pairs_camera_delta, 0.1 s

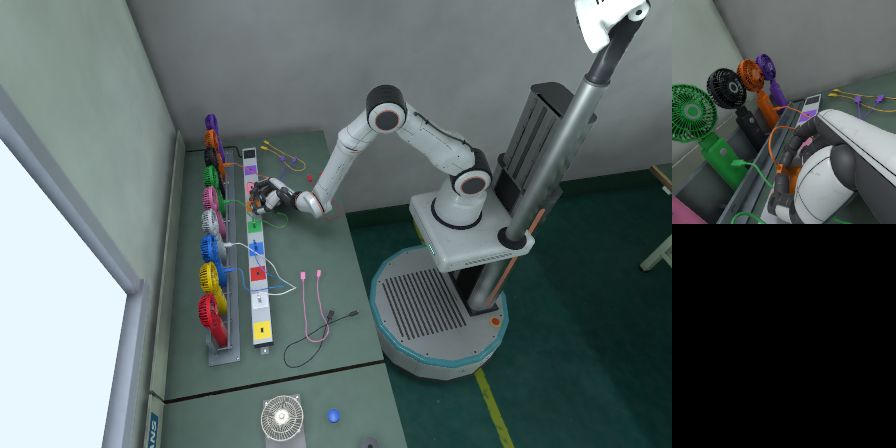R -314 -72 1486, -85 44 31, -19 -78 59, 1, tips 27 51 154, 29 82 156, 9 64 89, -14 61 80, -32 59 72. Base. Camera 1137, -1 -64 -77

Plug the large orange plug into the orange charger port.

position x=+1 y=+4 z=+6 rotation rx=-0.1 ry=+0.2 rz=-0.2 grip=-1 thumb thumb_x=+0 thumb_y=+21 thumb_z=-10 index index_x=+0 index_y=-20 index_z=-11 middle middle_x=+0 middle_y=+0 middle_z=+0 ring ring_x=+0 ring_y=+0 ring_z=+0 little little_x=+1 little_y=+0 little_z=+0 | base forward=+0 left=+0 turn_left=+0.0
